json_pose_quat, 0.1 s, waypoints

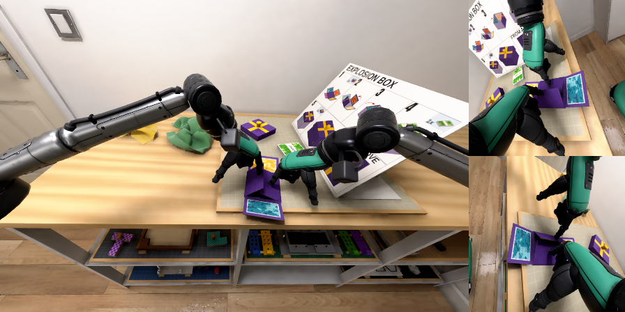R 443 -207 46, -10 -10 -99, 71 69 -14, 71, tips 15 -12 123, 16 103 124, 6 44 74, -10 40 67, -21 39 60. L 485 -72 73, -4 16 -99, -24 96 16, 75, tips 15 12 123, 16 -111 121, 6 -44 74, -10 -40 66, -21 -39 60. Base. Camera 215 -13 374, 75 -13 -65, -14 -99 4
{"right": {"position": [0.443, -0.207, 0.046], "rotation": [0.027, -0.391, -0.918, 0.063], "gripper": 0.071, "thumb": [0.015, -0.012, 0.123], "index": [0.016, 0.103, 0.124], "middle": [0.006, 0.044, 0.074], "ring": [-0.010, 0.040, 0.067], "little": [-0.021, 0.039, 0.060]}, "left": {"position": [0.485, -0.072, 0.073], "rotation": [0.008, 0.122, -0.989, -0.081], "gripper": 0.075, "thumb": [0.015, 0.012, 0.123], "index": [0.016, -0.111, 0.121], "middle": [0.006, -0.044, 0.074], "ring": [-0.010, -0.040, 0.066], "little": [-0.021, -0.039, 0.060]}, "base": [0.000, 0.000, 0.000]}

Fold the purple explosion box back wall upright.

{"right": {"position": [0.437, -0.227, 0.060], "rotation": [0.029, -0.391, -0.917, 0.070], "index": [0.016, 0.106, 0.123], "middle": [0.006, 0.043, 0.075]}, "left": {"position": [0.483, -0.076, 0.068], "rotation": [0.008, 0.123, -0.989, -0.078], "index": [0.016, -0.109, 0.122], "middle": [0.006, -0.043, 0.075], "ring": [-0.010, -0.039, 0.067], "little": [-0.021, -0.038, 0.061]}}
